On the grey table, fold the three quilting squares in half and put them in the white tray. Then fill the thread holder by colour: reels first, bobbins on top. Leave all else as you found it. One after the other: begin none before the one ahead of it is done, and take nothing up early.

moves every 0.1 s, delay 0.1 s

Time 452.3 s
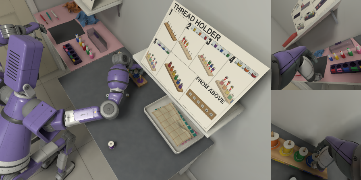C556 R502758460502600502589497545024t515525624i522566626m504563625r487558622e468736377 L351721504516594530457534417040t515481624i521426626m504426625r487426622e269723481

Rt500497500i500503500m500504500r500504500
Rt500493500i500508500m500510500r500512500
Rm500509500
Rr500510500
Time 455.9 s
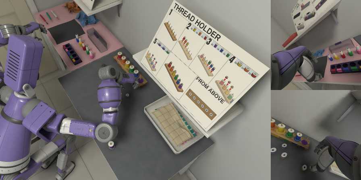C556 R490745422503600502592496539043t515517624i521576626m504576625r487576622e467734345 L351721504516594530457534417040t515481624i521426626m504426625r487426622e269723481

R492499461500505500500
R491500461499505501500
R491500461499505501500
R491500461500505500500
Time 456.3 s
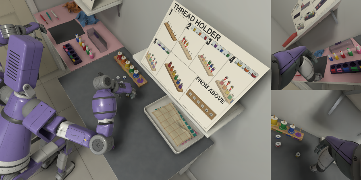C556 R487745405504600501595496532043t515517624i521576626m504576625r487576622e462735330 L351721504516594530457534417040t515481624i521426626m504426625r487426622e269723481

R490501459500504500500
R489502456499504501500e476506465
R488502455500505501500e473508467
R488504453500506500500e465505463
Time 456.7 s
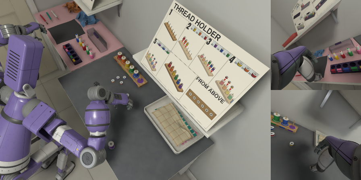C556 R483746388504600501597496525043t515517624i521576626m504576625r487576622e453736316 L351721504516594530457534417040t515481624i521426626m504426625r487426622e269723481

R487505453499505500500e455498458
R487505454499505501500e449492460
R488504456500505501500e451496469
R490505459500504500500e456506476
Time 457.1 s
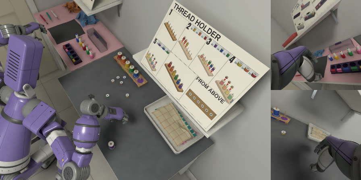C556 R477748368504600501598496517043t515517624i521576626m504576625r487576622e434736299 L351721504516594530457534417040t515481624i521426626m504426625r487426622e269723481

R490506462500504500500e460514480
R491506467500503500500
R492506472500503500500
R493507476
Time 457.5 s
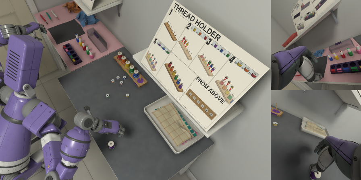C556 R473750352504600501599496512043t515517624i521576626m504576625r487576622e417740290 L351721504516594530457534417040t515481624i521426626m504426625r487426622e269723481

R494508481499502501500e485516496
R495509484e489517498
R497507489500501500500
R498504494
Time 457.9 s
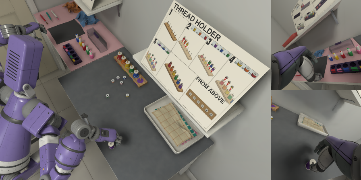C556 R471753344503600500600496509043t515517624i521576626m504576625r487576622e409747288 L351721504516594530457534417040t515481624i521426626m504426625r487426622e269723481

hold
hold
hold
R501503500
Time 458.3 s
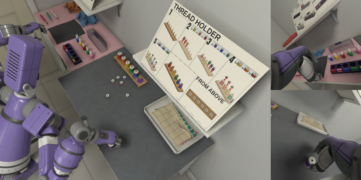C556 R470754341504600501600496509043t515517624i521576626m504576625r487576622e407748287 L351721504516594530457534417040t515481624i521426626m504426625r487426622e269723481

R501506499
R500508499
R499509499
R500510499
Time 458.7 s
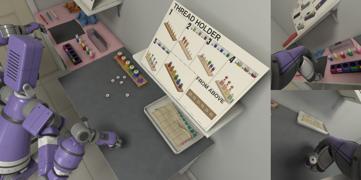C556 R470757341504600500600496509043t515517624i521576626m504576625r487576622e406749287 L351721504516594530457534417040t515481624i521426626m504426625r487426622e269723481

R500510499
R500509500
R500508499
R500506499
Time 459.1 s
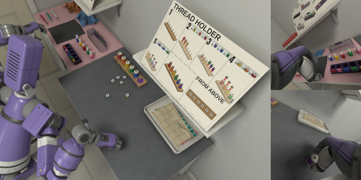C556 R470761341504600500600496509043t515517624i521576626m504576625r487576622e403751287 L351721504516594530457534417040t515481624i521426626m504426625r487426622e269723481

R500504500
hold
R500501500
Rt500503500i500496500m500497500r500497500
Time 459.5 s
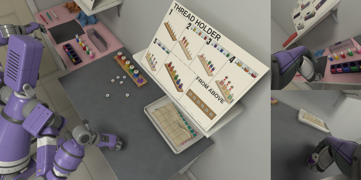C556 R470762341504600501600496509043t515517624i521576626m504576625r487576622e402751287 L351721504516594530457534417040t515481624i521426626m504426625r487426622e269723481

Rt500505500i500494500m500495500r500494500
Rt500505500i500494500m500495500
Rt500505500i500494500m500495500r500494500
Rt500504500i500494500m500495500r500494500
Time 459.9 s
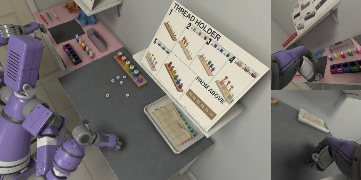C556 R470763341504600500600496509033t515522624i521569626m504571625r487571622e402751287 L351721504516594530457534417040t515481624i521426626m504426625r487426622e269723481

Rt500504500i500494500m500495500r500494500
Rt500504500i500494500m500495500r500494500
Rt500499500i500499500m500495500r500494500
Rm500495500r500494500
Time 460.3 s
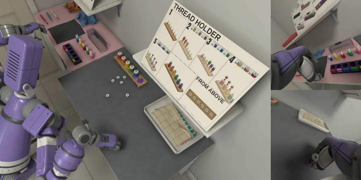C556 R470762341504600501600496509025t515524625i521564626m504564625r487563622e402751287 L351721504516594530457534417040t515481624i521426626m504426625r487426622e269723481

Ri500500499m500495500r500494500
Rt500501500m500495500r500494500
Rm500494500r500494500
Rt500506499i500497499m500499499r500500499
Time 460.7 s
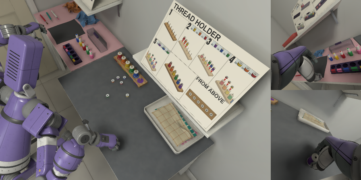C556 R470762341504600500600496509024t515523625i521564625m504559626r487555622e402751287 L351721504516594530457534417040t515481624i521426626m504426625r487426622e269723481

Rt501510498i500495499
Rt501508499i500497500
Ri500496499m500498499
Rt500507499i500494499
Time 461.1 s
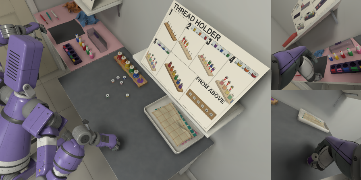C556 R470762341504600500600496509022t515525624i521564626m504560626r487556621e402751287 L351721504516594530457534417040t515481624i521426626m504426625r487426622e269723481

Rt500508498i500494498
hold
Rt501508498
hold
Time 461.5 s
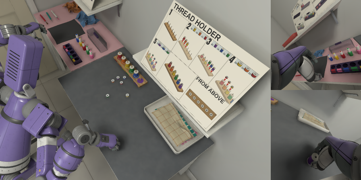C556 R470763341504600500600496509021t514525624i521563625m504560625r487556621e402751287 L351721504516594530457534417040t515481624i521426626m504426625r487426622e269723481

R500499500
R500497500e504503501
R500495500e505501501
R500493500
R500490501
